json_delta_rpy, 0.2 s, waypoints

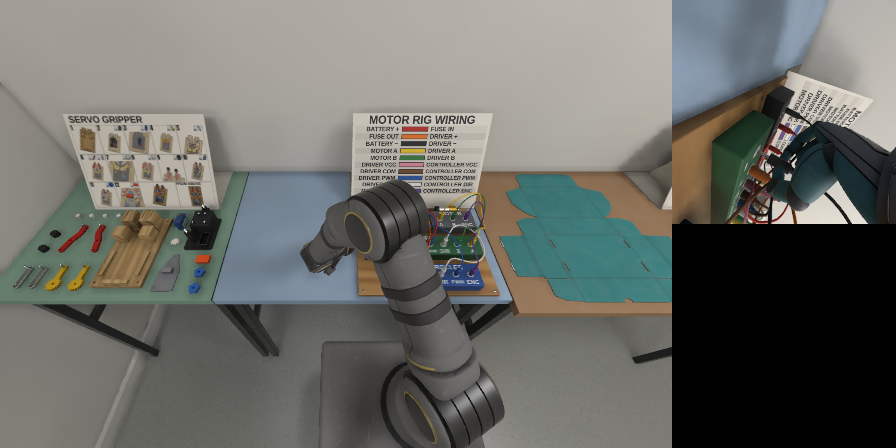R 457 37 76, 2 -92 -39, 100 1 4, 2, tips 15 27 91, 16 46 92, 6 38 52. Base. Head 0 52. Camera 15 159 701, 62 0 -79, 0 -100 0

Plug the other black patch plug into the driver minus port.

{"arm": {"position": {"x": 0.0, "y": 0.0, "z": -4.0}, "grip": 0.00, "thumb": {"thumb_x": 1.2, "thumb_y": 8.6, "thumb_z": -3.5}, "index": {"index_x": 2.1, "index_y": -9.0, "index_z": -5.7}, "middle": {"middle_x": 0.0, "middle_y": 0.1, "middle_z": 0.9}}, "base": {"forward": -0.6, "left": 0.3, "turn_left": 0.0}}
